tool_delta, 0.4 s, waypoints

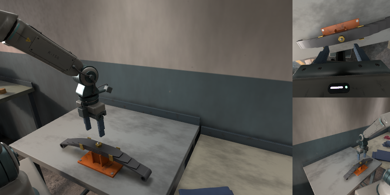R -213 406 615, 1 100 0, 80 -1 -60, 70. Base. Camera 575, -1 41 91, 100 3 0

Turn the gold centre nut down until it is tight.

R494500472500500500500 B500500500
